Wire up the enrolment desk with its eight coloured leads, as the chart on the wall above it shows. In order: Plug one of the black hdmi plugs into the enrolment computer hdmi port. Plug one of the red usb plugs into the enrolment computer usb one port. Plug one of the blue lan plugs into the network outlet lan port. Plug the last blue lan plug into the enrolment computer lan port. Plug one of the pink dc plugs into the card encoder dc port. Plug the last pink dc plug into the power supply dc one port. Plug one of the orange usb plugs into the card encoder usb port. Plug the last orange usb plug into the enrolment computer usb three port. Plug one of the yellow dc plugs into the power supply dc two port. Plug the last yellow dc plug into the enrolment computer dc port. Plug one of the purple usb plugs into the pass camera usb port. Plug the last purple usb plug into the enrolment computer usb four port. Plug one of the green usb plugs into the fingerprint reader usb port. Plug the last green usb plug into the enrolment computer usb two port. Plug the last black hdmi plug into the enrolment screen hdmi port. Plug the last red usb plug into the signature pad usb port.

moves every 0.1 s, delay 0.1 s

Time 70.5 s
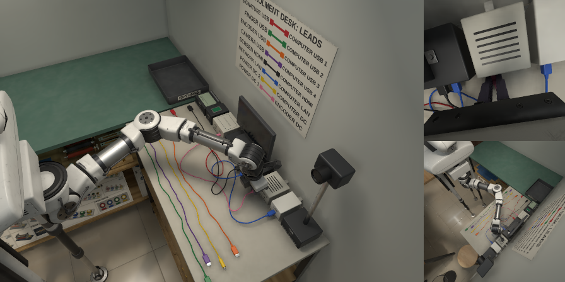C549 R542734399516598508545500411012e448679429

hold
R500500500
hold
R498495500
R494486500
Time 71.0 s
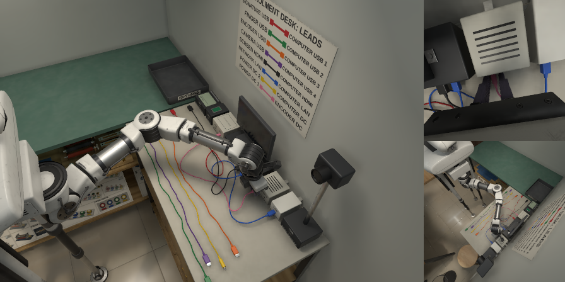C549 R541734399516598508545500411020e448679429

R487478506500498500507
R477476515500494501500
R470481525500490501500e471487519
R465490533500486500500e466491522
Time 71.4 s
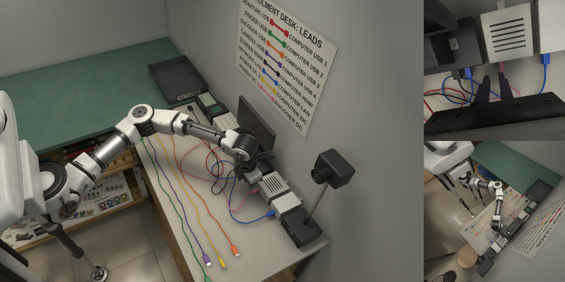C549 R532724405515598510552500415020e440674435

R463498538499484500500e462495523
R463500540499484501500e461498521
R463500540500484501500e462498518
R463500539500483501500e461499516
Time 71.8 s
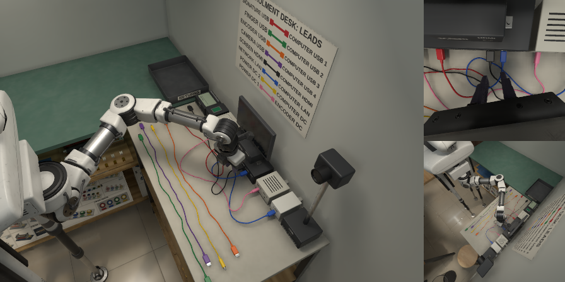C549 R516723422513598512571500429027e424672444

R463500539500483500500e463497513
R463500539500484500500e463498511
R463500539500484501500e463498509
R463501539500483501500e464498507
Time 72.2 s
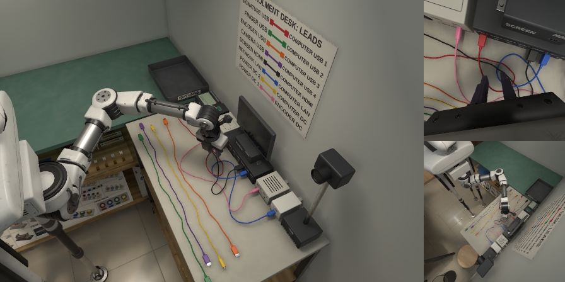C549 R501723439509598515586500449027e407671450

R463501539500483500500e464500506
R463500539500484500500e465500504
R462500539500484501500e466499502
R462500539500484501500e468501501
